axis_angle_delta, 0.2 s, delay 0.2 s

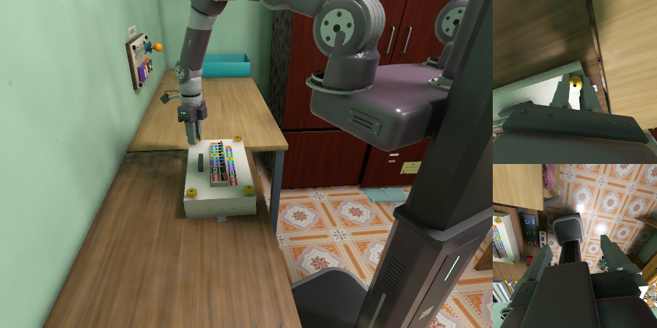R 388 -144 370, 0 0 -100, 0 -100 0, 94. L 473 377 74, -1 0 -100, 64 -77 0, 23. Base. Camera -372 630 502, 75 -40 -52, -46 -89 2

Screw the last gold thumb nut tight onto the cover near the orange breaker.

right position: 0.0 0.0 0.0; rotation: 0.48 -0.88 0.00 0.1
left position: 0.0 0.1 0.1; rotation: -0.07 0.11 0.99 0.5; gripper: 3.8
base: 0.0 0.0 0.0
